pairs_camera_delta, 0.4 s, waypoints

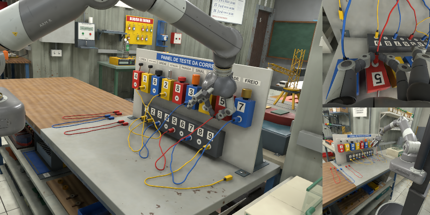R 202 21 958, 2 78 63, -71 -43 55, 7, tips 0 -15 174, 30 100 174, 0 15 176, -30 95 176. Base. Camera 467, 9 -96 -27

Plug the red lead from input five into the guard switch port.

position x=+6 y=-10 z=+2 rotation rx=+0.1 ry=+0.0 rz=-0.2 grip=-7 thumb thumb_x=+0 thumb_y=+28 thumb_z=-16 index index_x=+0 index_y=+0 index_z=+0 middle middle_x=+0 middle_y=-43 middle_z=-26 ring ring_x=+0 ring_y=+0 ring_z=+0 | base forward=+0 left=+0 turn_left=+0.0
